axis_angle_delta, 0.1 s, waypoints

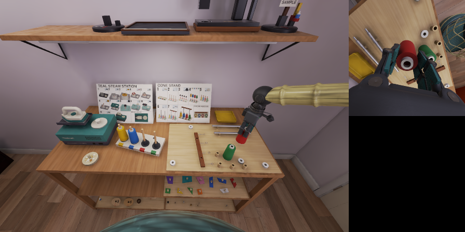R 670 -362 184, 0 1 -100, -74 68 1, 45. Base. Camera 134 4 742, 75 5 -66, 6 -100 0

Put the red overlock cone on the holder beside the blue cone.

position: 0.2 4.2 3.0; rotation: -0.14 0.90 0.41 0.2; gripper: 3.4
base: 0.0 0.0 -0.1
